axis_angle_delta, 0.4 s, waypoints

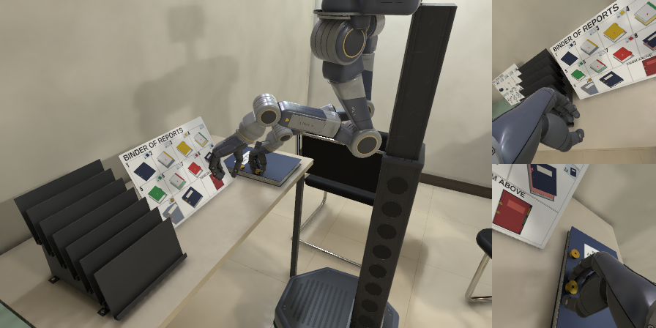R 413 -81 43, -2 0 -100, 93 -35 -2, 27, tips 15 25 125, 21 66 125, 4 68 125, -13 66 121, -28 68 110. L 343 301 241, 0 0 -100, -97 -26 0, 20, tips 15 -29 124, 21 -64 126, 4 -64 125, -12 -65 122, -28 -67 109. Base. Camera -96 1077 739, 39 -80 -47, -90 -44 -1

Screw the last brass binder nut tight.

right position: 0.1 0.0 0.0; rotation: -0.01 -0.02 1.00 30.6; gripper: 2.8; thumb: 0.0 -0.1 0.0; index: 0.0 0.0 0.0; middle: 0.0 0.0 0.0; ring: 0.0 0.3 0.0; little: 0.0 0.4 0.0
left position: 0.0 0.1 0.0; rotation: 0.18 0.96 0.20 0.4; gripper: 1.9; thumb: 0.0 0.0 0.0; index: 0.0 0.0 0.0; middle: 0.0 0.0 0.0; ring: 0.0 0.1 0.0; little: 0.0 0.0 0.0
base: 0.0 0.0 0.0
